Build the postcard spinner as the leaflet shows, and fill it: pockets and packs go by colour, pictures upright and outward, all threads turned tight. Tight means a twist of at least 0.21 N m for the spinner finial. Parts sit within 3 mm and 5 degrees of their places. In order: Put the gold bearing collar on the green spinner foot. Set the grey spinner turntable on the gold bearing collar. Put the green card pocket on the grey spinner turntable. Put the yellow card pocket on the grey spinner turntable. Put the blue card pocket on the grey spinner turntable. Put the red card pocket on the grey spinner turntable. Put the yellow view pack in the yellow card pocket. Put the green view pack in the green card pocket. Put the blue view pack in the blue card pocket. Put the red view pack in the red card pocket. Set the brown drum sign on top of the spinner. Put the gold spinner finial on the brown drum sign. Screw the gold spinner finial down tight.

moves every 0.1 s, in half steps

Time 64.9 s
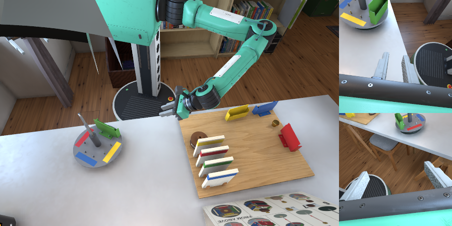C554 R343635440569551449439503421110e311662543 L497658369422562511514501599026e597604434

L625502533500484500500e552508608
L625500533500482500500
L625500533500482500500
L625502533502484500500
L625502533502484500500
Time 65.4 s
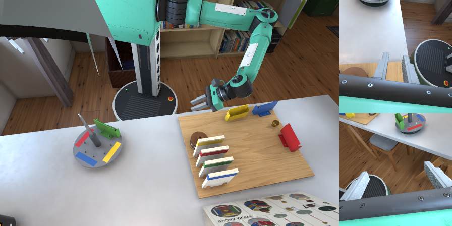C554 R343635441569551449439503421110e311662543 L531659378421562498498501600026e607606464

L623502531500484500500
L623502531500484500500e506512584
L627502532500482500500e504514580
L623500533500482500500
L625502533502484498500
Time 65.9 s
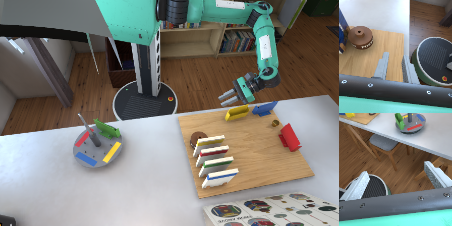C554 R343635440569551449439503421110e312662543 L564660387422561486482500598026e609608486

L625502533500484498500
L621502531500484500500
L615500530500484500500e498506529
L590500523500488500500e498510516
L561500517500492500500
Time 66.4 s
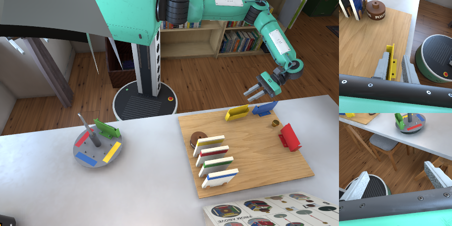C554 R343635440569551449439503421110e311662543 L594661394425561475469500595026e608609495

L529500508500496498500
hold
hold
hold
L500498502
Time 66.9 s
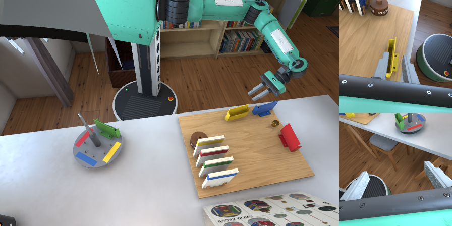C554 R343635440569551449439503421110e312662543 L598661395426562474467500594026e608609496

hold
L496500500
L488512498
L479526495
L469542492500498500500
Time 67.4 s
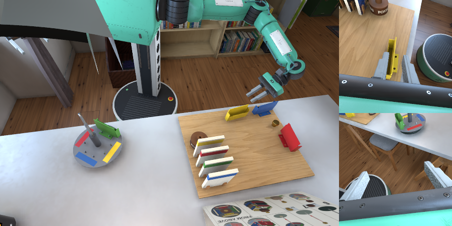C554 R343635440569551449439503421110e312662543 L596664395426562474467500594026e608609495

L460552489
L460552489
L465546490
L473536493500500500500
L479526495
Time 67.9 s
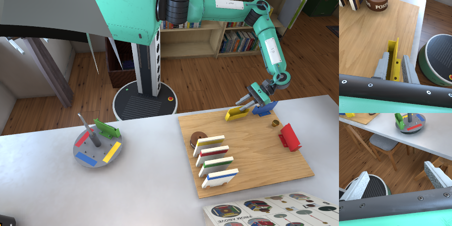C554 R343635440569551449439503421110e312662543 L587677391426562473466500594026e608610491

L488514498
L494506501
hold
L498500502
L500498502500500500474
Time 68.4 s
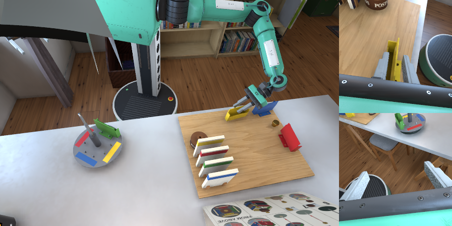C554 R343635440569551449439503421110e312662543 L585679391426562473466500594026e608610489

L500498502
hold
hold
hold
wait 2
L496482500e499504510
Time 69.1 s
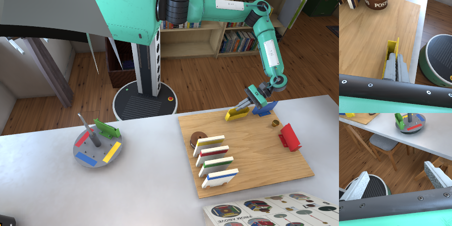C554 R343635440569551449439503421110e312662543 L585679391426562473466500594002e608610489

L490466497500498500500
L458454485500494500500
L424452471500488500500
L399458462498484500500
L388466458498482500500e500496488
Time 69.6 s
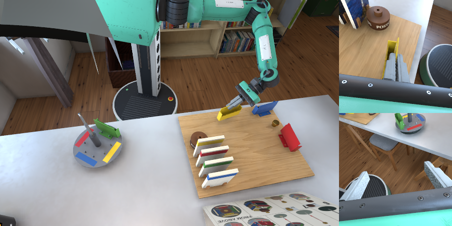C554 R343635440569551449439503421110e311662543 L568669384429562467458500591002e608608491

L384470456500482500500e503492475
L383470454500482500500e501492462
L381472454500482500500
L383472454498482500500
L384478456498482500500
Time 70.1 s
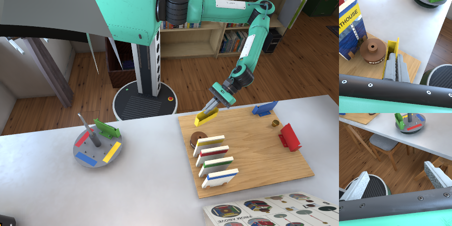C554 R343635440569551449439503421110e311662543 L538662371435562456443500582002e609606480

L384478456498482500500
L383478454500480500500
L383478454500480500500
L386476456500482500500
L385476454500480500500
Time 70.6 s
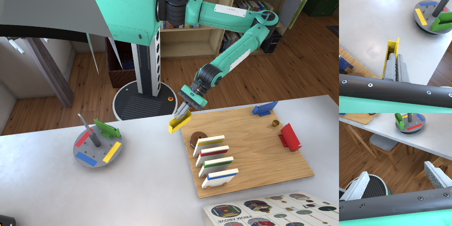C554 R343635440569551449439503421110e311662543 L507656358443562446431500572002e605606455

L385476454498480500500e452510377
L387476454498480500500
L386476456498480500500
L386478456500480500500
L386478456500480500500e407510383
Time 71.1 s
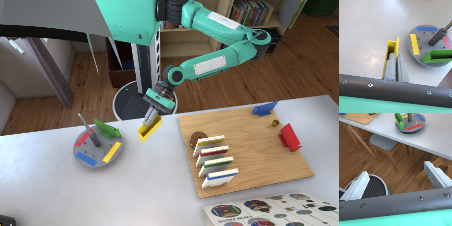C554 R343635440569551449439503421110e312662543 L476651346453562437420500559002e589609422

L386478456498480500500e398506390
L388476456498482500500e387504399
L386478456500482500500e382504408
L386490458500482500500e375510419
L394508461498482500500e379516435
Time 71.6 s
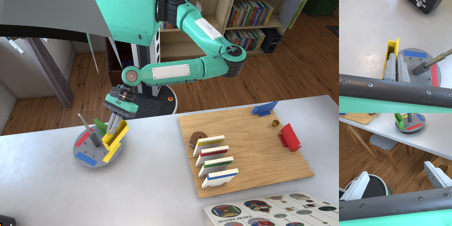C554 R343635440569551449439503421110e311662543 L445647333464562430411500545002e559611396

L433548476498488500500e417530462
L475584491e462546489
L500582500e490546501
L504554501e496530502
L504524501
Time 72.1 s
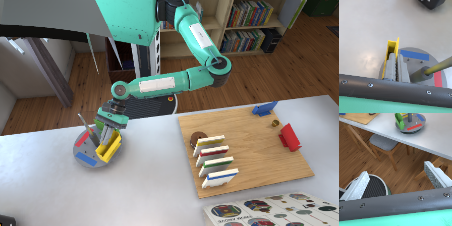C554 R343635440569551449439503421110e311663543 L439663331467561428409500542002e547620391

L502506502
L502500504
hold
hold
hold
L500500500500502500500
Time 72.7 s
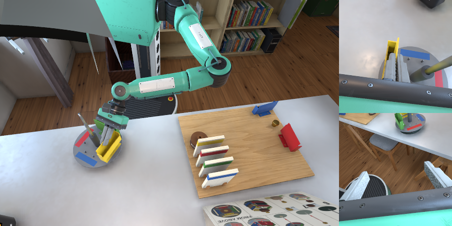C554 R343635440569551449439503421110e311662543 L439664331467562428409500542002e547620391

L498502498500506502500
L498504498500510502500
L498504498500510502500
L496504499498510502500
L496504499498512502500
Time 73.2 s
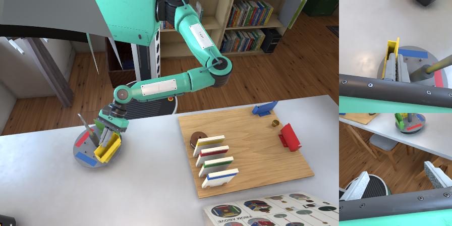C554 R343635440569551449439503421110e311662543 L437665330460561431413499550002e548621392

L498506498500510500500
L500506500
L498508502
L500508502
L502508502
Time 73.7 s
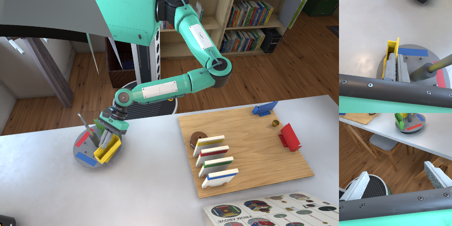C554 R343635440569551449439503421110e311662543 L437668330458561433415499553002e549622392

L502508502
L502510502
L502498502
hold
hold
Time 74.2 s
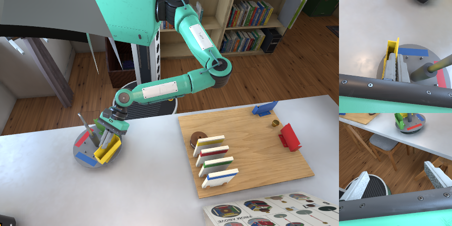C554 R343635440569551449439503421110e311662543 L437668330458561433415499553002e549622392

hold
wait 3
L502494502
L502490504500498500500
L505492505500492500500
L505494509500486500500
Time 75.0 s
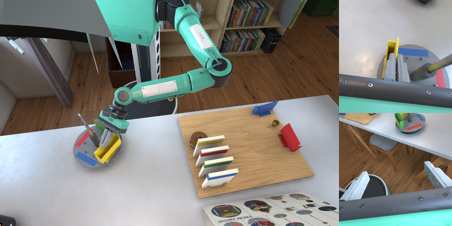C554 R343635440569551449439503421110e311662543 L437667330461561432413499549002e549622392

L505496509500484500500
L507498507498488500500
L504504503
L502508502500498500500
L502508502
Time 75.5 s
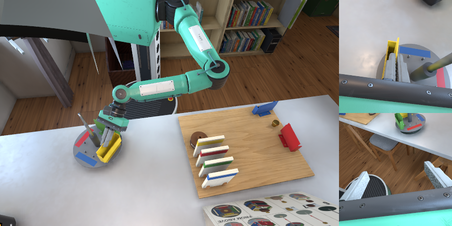C554 R343635440569551449439503421110e311662543 L438668331466561429410499543002e547624392

L502508502
L502510502
L502510502
L502510502
L500506502
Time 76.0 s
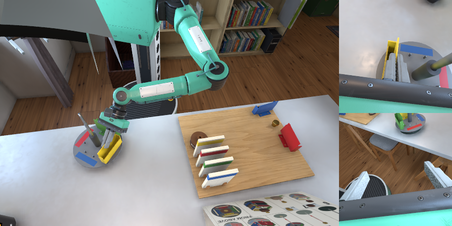C554 R343635440569551449439503421110e311662543 L438671331466561429410499543002e547626392

L500502502
hold
hold
L502502502500500502516
hold
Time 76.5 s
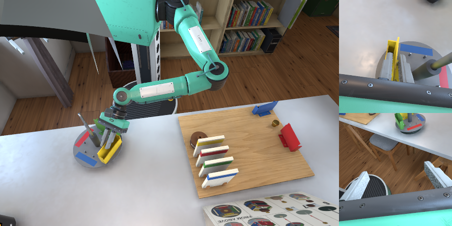C554 R343635440569551449439503421110e311662543 L438672332465561429410499543018e547626392

L502500500500500500500
hold
L503492506
L508480513
L515462524e516476502
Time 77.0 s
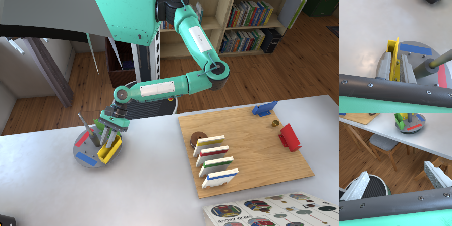C554 R343635440569551449439503421110e311662543 L439669333466561429410499543018e548626393

L525440539500498500500e527466505
L544434549500492500508e538468511
L577448549502480500500e551478522
L606470543504466500500e558486529
L626488537504456501500e561492535
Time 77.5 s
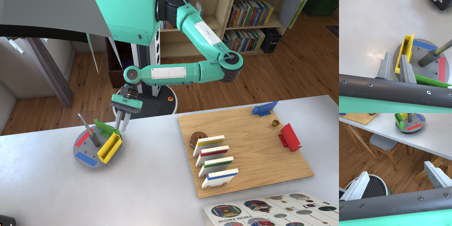C554 R343635441569551449439503421110e311662543 L457657345478562425404498526018e559619397

L635498535504452501500e564496540
L639502535504450500500e562498543
L640500537506450499500e562496547
L640502537506450499500e559494549
L640502539506448499500e559490551
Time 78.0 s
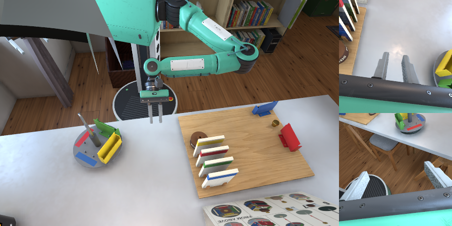C554 R343635440569551449439503421110e311662543 L492658354511566425402497483026e576617410

L638502539504448500500
L638500539504450500500
L638500539506450499500
L638502541506450499500
L638502543504448500500
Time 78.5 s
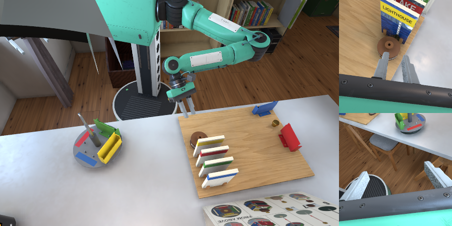C554 R343635440569551449439503421110e311662543 L528658365542569441419498441026e591614427

L634502544504448500500
L634500544502450502500
L632500544502450504500
L633500546502450504500
L629500544502450504500
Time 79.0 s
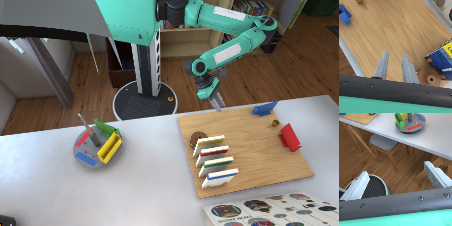C554 R343635441569551449439503421110e311662543 L563659377561572467454498411026e603608448

L629500544500450504500
L629500544500450504500
L627498545500452504500e518482564
L625500545502452504500e511488559
L625500547502450504500e508490551
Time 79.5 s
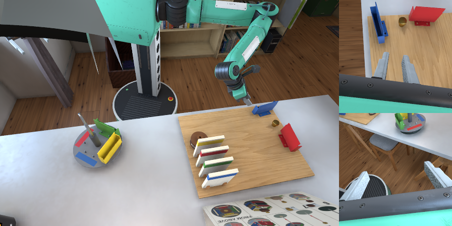C554 R343635440569551449439503421110e311662543 L597660388566575497497499400026e608602467

L621500545502452502500e505490540
L614498542500454502500e504492536
L595498534500462502500
L566498526500474502500
L538498515500484502500
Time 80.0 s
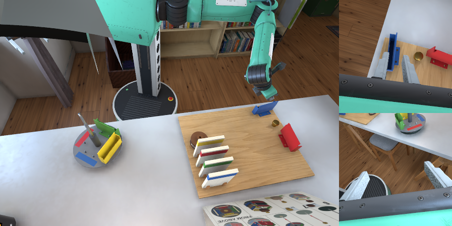C554 R343635440569551449439503421110e311662543 L621660398561577520531500405026e608600475

L515498506500494500500
L502498502
hold
hold
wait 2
L496498502
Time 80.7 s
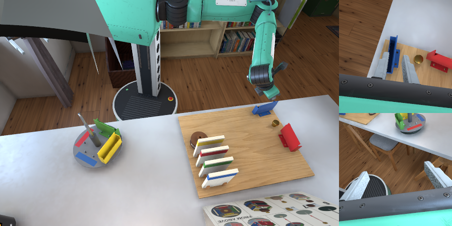C554 R343635440569551449439503421110e311662543 L622660398561577521532500405026e609600476

hold
hold
hold
L504512503
L513528504
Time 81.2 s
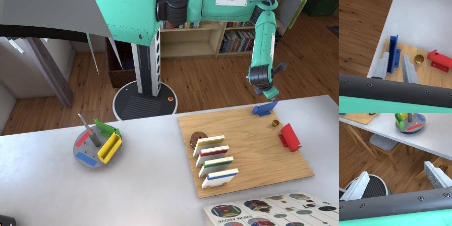C554 R343635440569551449439503421110e311662543 L623662398561577521532500405026e608600476

L521546505
L527558507
L529560508
L525554509
L519542508
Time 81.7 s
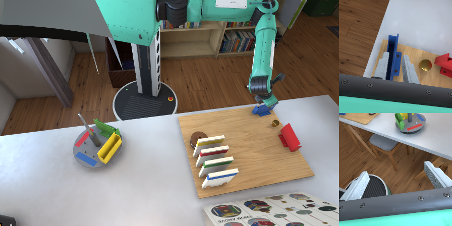C554 R343635440569551449439503421110e311662543 L629677399561577521532500405026e608600474

L515532506
L509518505
L504508503
hold
hold
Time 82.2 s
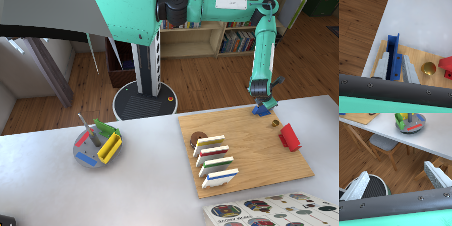C554 R343635440569551449439503421110e311662543 L631681400561577521532500405026e608600473

L498498502500500500474
hold
hold
hold
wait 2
L498482500
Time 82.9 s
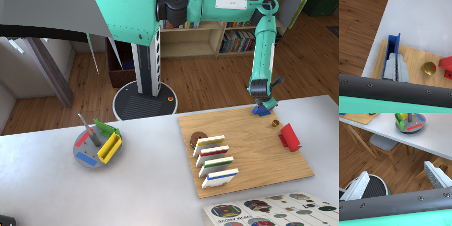C554 R343635440569551449439503421110e311662543 L631680400561577521532500405002e608600473

L493462495500504500500
L470448473500518500500
L445442450500534500500e500506496
L425440429500546500500e500512488
L415442420500552500500
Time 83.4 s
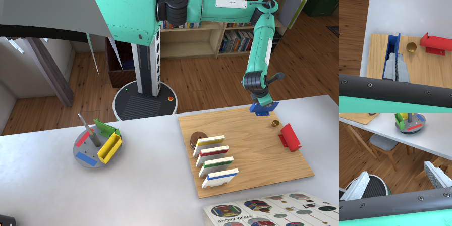C554 R343634440569551449439503421110e311662543 L619666388564577504506500400002e608601473

L411444414500556500500
L409446417500556500500
L405446419498556502500
L404444423498556502500
L402444428500556500500
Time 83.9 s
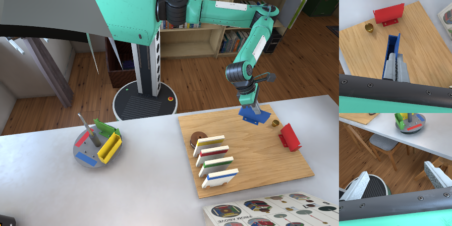C554 R343635440569551449439503421110e311662543 L594652366558577472456500410002e607603464

L401444432500556500500
L397446432500558502500
L397446434500558502500
L396456439498556500500
L396466442498556500500
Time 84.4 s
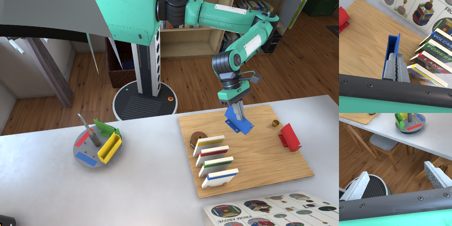C554 R343635440569551449439503421110e312662543 L567639348536577447417501445002e604605452

L395480447500556502500
L391490449500558502500
L389496453498558502500
L388498460498556502500
L387498464500556500500e475502447
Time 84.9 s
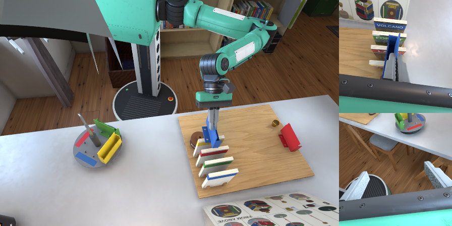C554 R343635440569551449439503421110e312662543 L538637335504577436400500493002e599607439

L389500466500556500500
L385498468500558502500
L386502474500556502500
L386502478500556502500
L383504482500558502500
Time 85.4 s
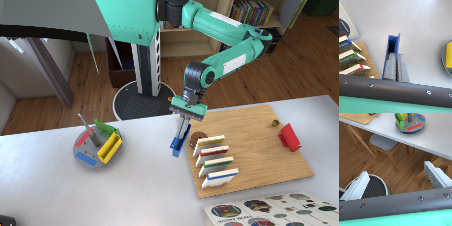C554 R343635440569551449439503421110e311662543 L507638326472577443410500544002e590609424

L383504484500556500500
L383504486498556500500e444510438
L386504490500556502500e435506436
L386504494500556502500
L383504499500558500500
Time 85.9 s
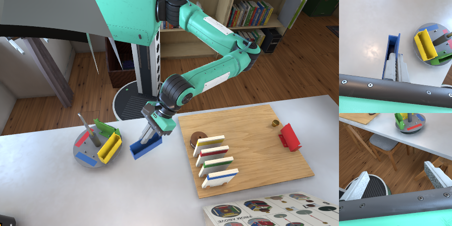C554 R343635440569551449439503421110e312662543 L476640323447577465444499583002e574612407

L381502501498558500500
L384504505498556502500
L384504506500556502500
L384502510500556500500
L383502513498556500500
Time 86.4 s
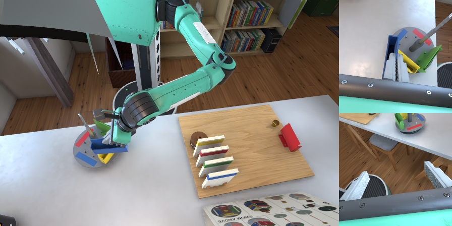C554 R343635440569551449439503421110e312662543 L445641323436577496493499600002e549616391

L383502517498556500500
L383506519500556502500
L391524518500554502500
L405548516500548500500
L439578512498532500500
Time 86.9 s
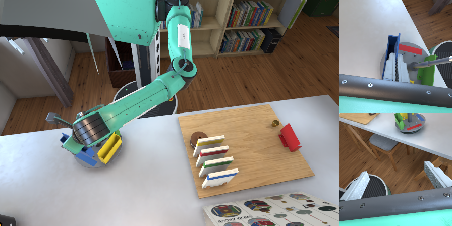C554 R343635440569551449439503421110e312662543 L416649327441577526539499592002e512617383

L473596507498514500500
L496584502
L502552502500502500500
L502522502
hold
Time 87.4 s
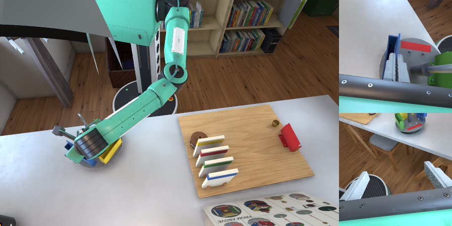C554 R343635440569551449439503421110e312662543 L414665327442577528543499590002e505624384

hold
hold
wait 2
L504498501
L506498501
hold
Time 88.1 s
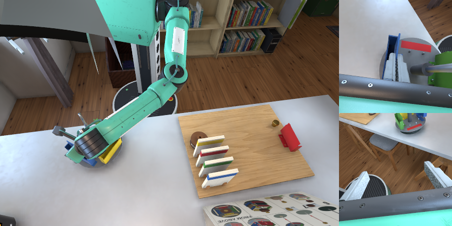C554 R343635440569551449439503421110e312662543 L414665327442577528543499590002e505625384

L504496501
hold
hold
L502500504
L504502503498498502500
L504504503
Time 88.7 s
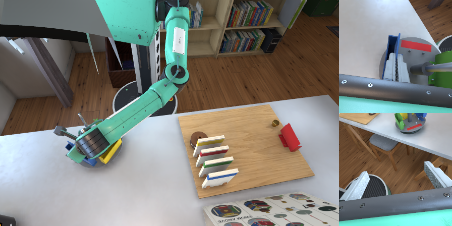C554 R343635440569551449439503421110e312662543 L415665327442577527542500591002e506625384

L507504505
L505504505500500502500
L505504505
L504504503
L504506503
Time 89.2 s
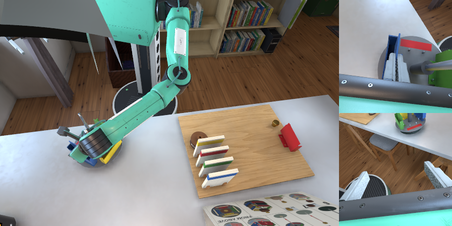C554 R343635440569551449439503421110e312662543 L416667328441576527542501591002e508627385

L502508502
L502508502
L502508502
L502510502
L502510502
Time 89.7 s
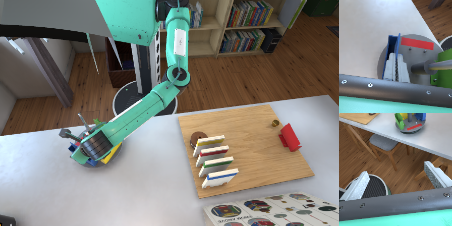C554 R343635440569551449439503421110e312662543 L416670328441576527542500591002e508628385

L502508502
L502506502
L502508502
L502506502
hold
